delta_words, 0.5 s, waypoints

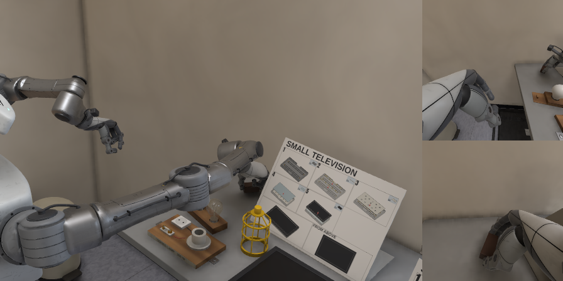R 182 969 1517, -7 94 34, 98 0 21, 50, tips 13 16 134, 26 83 135, 7 83 135, -11 44 66. L -282 822 1479, 42 89 -18, -35 -3 -94, 5, tips 17 -35 122, 19 -66 124, 7 -47 80, -11 -43 71. Camera 1010, 2 46 89, 100 -4 0

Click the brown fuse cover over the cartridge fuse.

R left 15 up 64 near 13 cw 1 close 15t502529493i499485497m499485496r500501495 L right 0 close 1t500499500i500500500m500500500r500499500
